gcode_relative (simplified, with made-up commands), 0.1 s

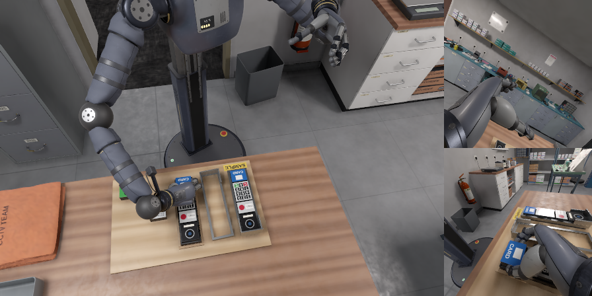R 409 -308 47, -56 24 -80, 39 92 0, 53, tips 16 11 124, 24 79 125, 7 79 125, -10 43 56, -22 42 51. L 497 50 553, 21 -95 -23, -96 -16 -24, 96, tips 15 12 123, 21 -106 124, 4 -106 125, -13 -107 122, -28 -104 102. Camera 871 -458 1011, -45 30 -84, 54 84 1

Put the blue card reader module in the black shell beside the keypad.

T1 G91 G1 X0.0 Y0.1 Z1.0 A0.0 B0.0 C0.0 S57.0
T1 M100 (thumb) 0.0 -1.7 0.1
T1 M100 (index) 0.1 1.8 0.0
T1 M100 (middle) 0.1 1.6 0.0
